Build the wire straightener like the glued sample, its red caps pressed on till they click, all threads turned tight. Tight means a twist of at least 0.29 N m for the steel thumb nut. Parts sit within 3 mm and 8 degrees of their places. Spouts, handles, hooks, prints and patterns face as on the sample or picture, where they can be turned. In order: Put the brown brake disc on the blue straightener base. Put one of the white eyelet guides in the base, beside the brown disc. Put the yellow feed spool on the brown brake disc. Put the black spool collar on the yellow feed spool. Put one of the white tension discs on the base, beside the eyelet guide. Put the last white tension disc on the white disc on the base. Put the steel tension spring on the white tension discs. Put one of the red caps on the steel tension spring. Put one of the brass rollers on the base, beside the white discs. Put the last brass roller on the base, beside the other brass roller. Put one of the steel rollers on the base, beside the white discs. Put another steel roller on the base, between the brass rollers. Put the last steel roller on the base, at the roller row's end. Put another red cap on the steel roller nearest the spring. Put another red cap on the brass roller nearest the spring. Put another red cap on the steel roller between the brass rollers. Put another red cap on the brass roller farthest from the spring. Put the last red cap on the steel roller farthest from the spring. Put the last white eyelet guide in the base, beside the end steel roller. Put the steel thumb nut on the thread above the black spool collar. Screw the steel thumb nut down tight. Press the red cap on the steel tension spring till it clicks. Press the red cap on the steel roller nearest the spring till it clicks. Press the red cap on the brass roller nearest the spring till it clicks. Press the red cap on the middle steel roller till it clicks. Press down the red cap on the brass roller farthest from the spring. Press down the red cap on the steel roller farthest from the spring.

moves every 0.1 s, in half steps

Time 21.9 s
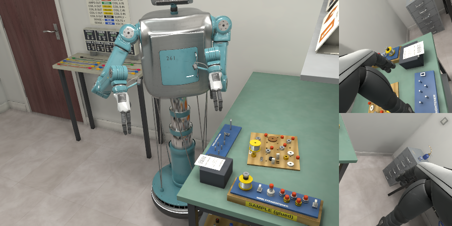C529 R445676550500600500511500401096t515488623i521606624m504606625e407664624 L543676586500600500489500599096t515512623i521394624m504394625e557682652

R500542500e499544496 L500544500e490544500
R500542500e497544495 L500542500e488544500
R500538500e497542493 L500538500e487542496
R500526500e498538489 L500528500e486540486
R500512500 Le488522488
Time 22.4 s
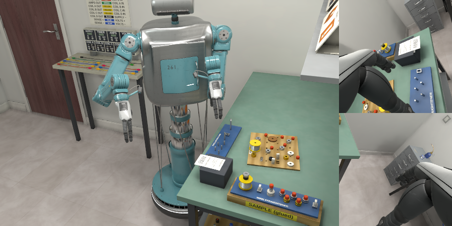C529 R445685550500600500511500401096t515488623i521606624m504606625e406675623 L543686586500600500489500599096t515512623i521394624m504394625e554693652

R500502500
L500498502
hold
hold
hold
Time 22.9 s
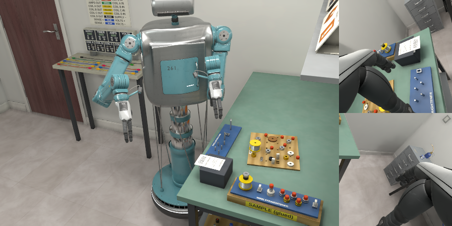C529 R445685550500600500511500401096t515488623i521606624m504606625e406676623 L543685586500600500489500599096t515512623i521394624m504394625e553694651

hold
Li501500500
Li502500500m501500500
Lm502500500
Li502500500
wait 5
L507504497
L518512491499502496500
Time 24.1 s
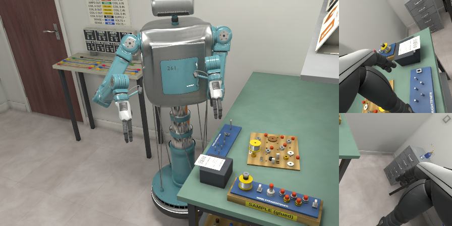C529 R445685550500600500511500401096t515488623i521606624m504606625e406676623 L543685586500600500489500599096t515512623i524395624m506394625e553694651

L531522485499504494500e537506506
L546528479497506491500e558506508
R500500500 L561532474497508491500e571506512
L576534472495508491500e583502516
L590534470495508491500e594496520
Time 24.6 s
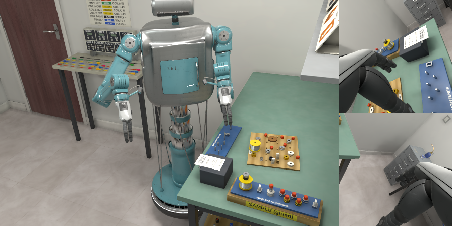C529 R445685550500600500511500401096t515488623i521606624m504606625e406676623 L557693580507600498495503600096t515512623i524395624m506394625e568695654

L602530470493510491500e606490524
L612522474493510493500e611480527
L616514483495510495500e614470531
L615504493498512498500e614458533
L607498504500514500500e609448537
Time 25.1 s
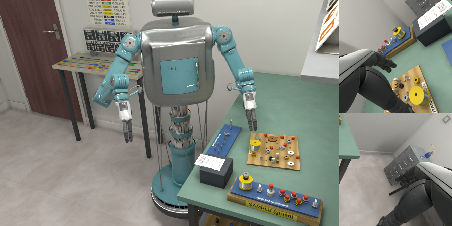C529 R445685550500600500511500401096t515488623i521606624m504606625e406676623 L586698574513599493505506600096t515512623i524395624m506394625e597689661

L595490514504516503500e603440538
L582484522507518505500e595432536
L568476528509518508500e584428532
L556468528509516508500e572426528
L544462526509514510500e561428524
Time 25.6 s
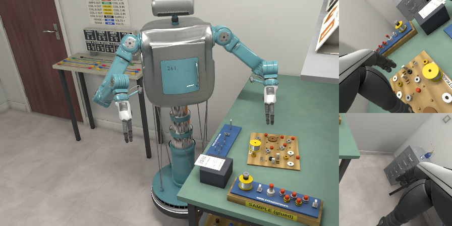C529 R445685550500600500511500401096t515488623i521606624m504606625e406676623 L606693580507600497520501598096t515512623i524395624m506394625e621672670

L533460520507514509500e550434518
L526462516503510509500e538444514
L518466511503508507500e528454513
L513472508501506504500e519464507
L508482503e512478504
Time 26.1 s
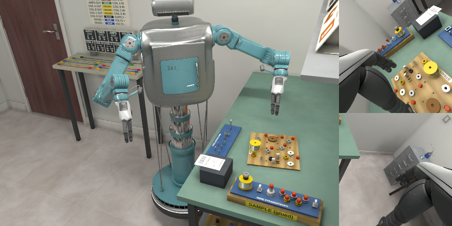C529 R445685550500600500511500401096t515488623i521606624m504606625e406676623 L613683584501600500529500596096t515512623i524395624m506394625e630657674

L502494502
L500500500502500502500
hold
L500500500500500500500
hold
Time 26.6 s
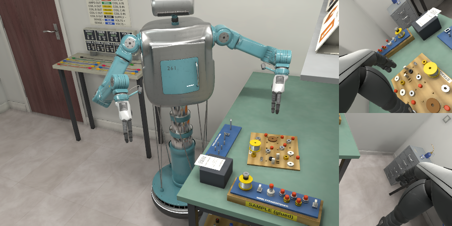C529 R445685550500600500511500401096t515488623i521606624m504606625e406676623 L613682584500600500529500596096t515512623i524395624m506394625e631656674

L500508502t500496501i500507501m500504500
L504526503t500491501i500513501m500510500
L505546505t500489501i500514501m500512500
L505570507t500487500i500511500m500512500
L505588509t500488500i500511500m500512500
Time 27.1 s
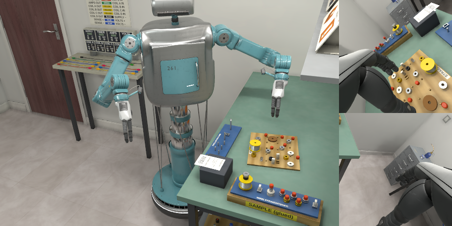C529 R445685550500600500511500401096t515488623i521606624m504606625e406676623 L614691585500600500529500596077t515500624i524410626m506406625e629660676

L505598509t500488500i500511500m500512500
L505598507t500494500i500504500m500511500
L504596503t500495500i500504500m500505500
L500586500t500496500m500503500
L500568500t500501500i500500499m501500500
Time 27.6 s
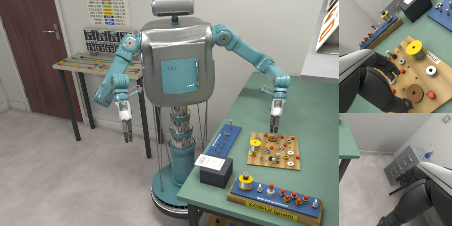C529 R445685550500600500511500401096t515488623i521606624m504606625e406676623 L615716586500600500529500596054t515488624i524420626m506419625e623669680

L500546500t500494500i500503500m500504500
L500522502t500499500i500501500m500501500
Lt500495500i500502500m500502500
Lt499500500i500499500m500499500
hold
L500500500t500501500
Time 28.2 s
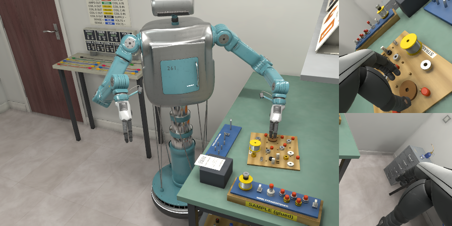C529 R445685550500600500511500401096t515488623i521606624m504606625e406676623 L614722587500600500529500596049t515485624i524421625m506421625e621672680

L500514500
L500530500
L500538500
L500536500
L500524500
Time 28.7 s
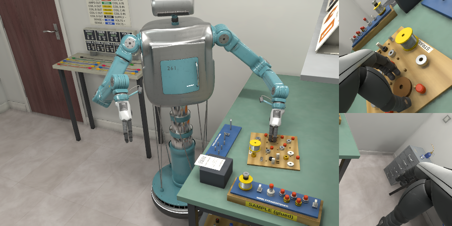C529 R445685550500600500511500401096t515488623i521606624m504606625e406676623 L614729587500600500529500596050t515486624i524421625m506421625e619674680

hold
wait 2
Lt500495500i500505500m500504500
L500504502m500505500
Li500505500
Lt500495500i500505500m500505500
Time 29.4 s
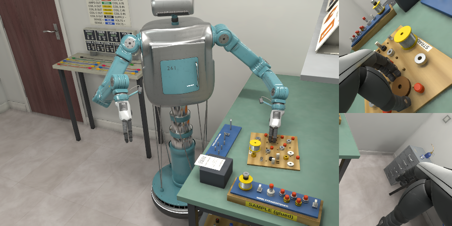C529 R445685550500600500511500401096t515488623i521606624m504606625e406676623 L614730587500600500529500596044t515484625i524425625m506425625e619674680

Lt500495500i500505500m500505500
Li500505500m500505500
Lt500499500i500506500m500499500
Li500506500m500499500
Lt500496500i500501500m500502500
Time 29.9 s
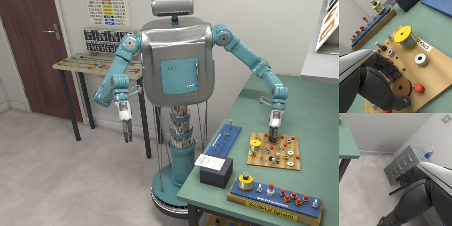C529 R445685550500600500511500401096t515488623i521606624m504606625e406676623 L614730586500600500529500596040t515484625i524430626m506427625e619674680

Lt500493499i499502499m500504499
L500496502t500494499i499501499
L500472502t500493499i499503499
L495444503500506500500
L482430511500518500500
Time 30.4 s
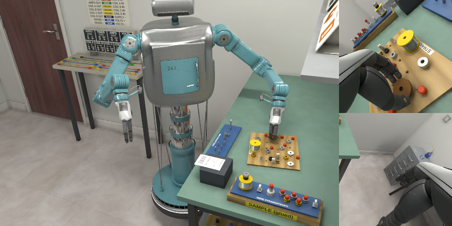C529 R445685550500600500511500401096t515488623i521606624m504606625e406676623 L614724587500600500530500595034t515480624i523431625m506430625e621672680

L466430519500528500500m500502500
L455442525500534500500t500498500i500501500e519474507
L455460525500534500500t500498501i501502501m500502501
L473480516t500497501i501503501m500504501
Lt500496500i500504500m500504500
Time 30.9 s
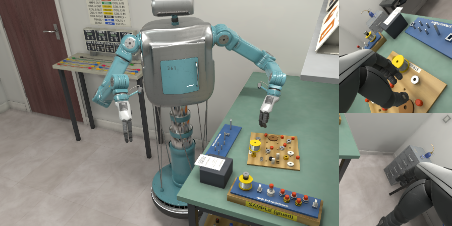C529 R445685550500600500511500401096t515488623i521606624m504606625e406676623 L605711592501600499553500585027t515475625i524434626m506433625e625666682

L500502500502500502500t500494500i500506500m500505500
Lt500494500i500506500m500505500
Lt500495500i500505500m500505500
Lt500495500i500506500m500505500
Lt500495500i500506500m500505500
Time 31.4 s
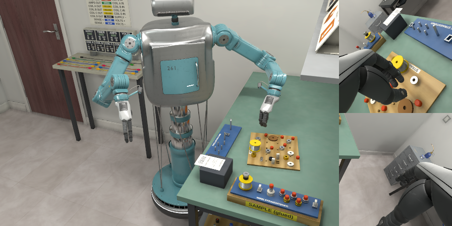C529 R445685550500600500511500401096t515488623i521606624m504606625e406676623 L605711592500600500553500585011t515468625i524442626m506441625e625666682

Lt500495500i500506500m500505500
Lt500495500i500506500m500505500
L506498499t500504500i500492500m500494500
L517494493500496500500t500511500i500485501m500487500
L535506488500490500500t500517500i500482500m500481500
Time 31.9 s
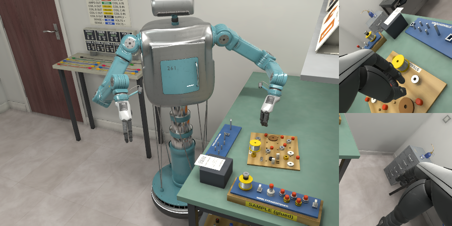C529 R445685550500600500511500401096t515488623i521606624m504606625e406676623 L606711592500600500552500585012t516467625i524441626m506440625e625665682

L550532482500482500500t500518500i499483499m500481500
L549552484500480500500i500486499
L532556489i500491499
L513542494500494498500
L504520499
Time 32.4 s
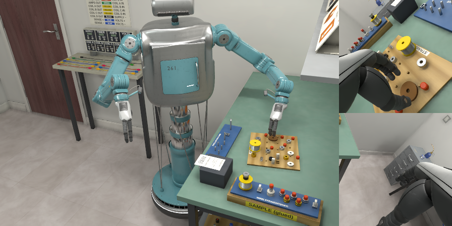C529 R445685550500600500511500401096t515488623i521606624m504606625e406676623 L616721588500600500541500591049t515485625i524421625m506421626e623669680

L500506500
hold
L500500500
L500502500
L500514500
L500530500
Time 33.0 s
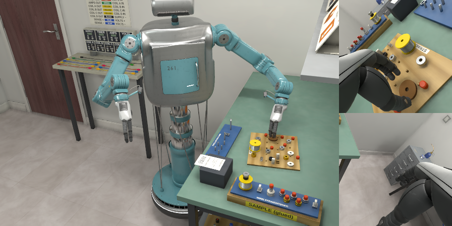C529 R445685550500600500511500401096t515488623i521606624m504606625e406676623 L616723588500600500541500591049t515485625i524421625m506421626e622670680

L500538500
L500534500
L498522500
L500508500
L500504500500500500500
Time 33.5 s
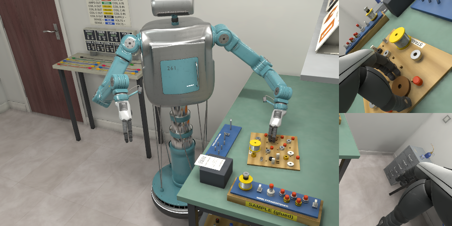C529 R445685550500600500511500401096t515488623i521606624m504606625e406676623 L616730588500600500541500591049t516486625i524421625m506421625e620672679

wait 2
Lt499494500i500505500m500505500
L502502502
Li500505500
L500502500t500494499i500505500m500505500
Lt500494499i500505500m500505500
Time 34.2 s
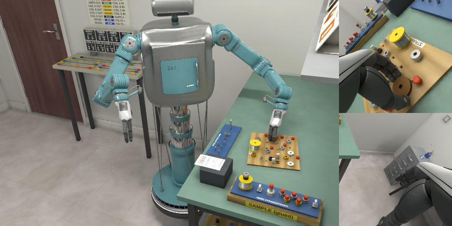C529 R445685550500600500511500401096t515488623i521606624m504606625e406676623 L616730588500600500541500591040t515482625i524427625m506428625e620672679

Lt500499500i499500500m500505500
Lt500497500i499501500m500501500
Lt500495499
Lt500494499i500503499m500501499
hold
Lm500502499
